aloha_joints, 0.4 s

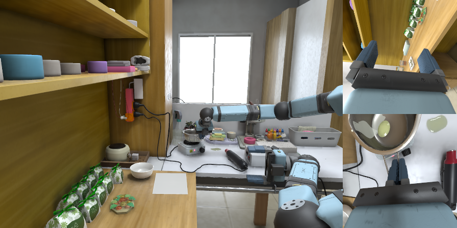R joints 52 59 -54 75 39 -83 -96, 664 -678 129, 18 -51 -84, -95 -33 0, 3. L joints 64 0 -103 109 -26 -112 4, 466 -110 205, 100 0 -3, -3 -1 -100, 94. Torso joints 266. Camera 596 695 535, 17 -96 -20, -98 -18 0
[1.118, 0.005, -1.793, 1.894, -0.447, -1.949, 0.074, 1.00, 0.907, 1.037, -0.934, 1.307, 0.681, -1.448, -1.683, 0.03, 0.266]

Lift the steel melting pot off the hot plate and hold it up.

[1.121, 0.005, -1.795, 1.895, -0.444, -1.951, 0.064, 0.57, 0.915, 1.042, -0.930, 1.316, 0.685, -1.461, -1.687, 0.00, 0.266]
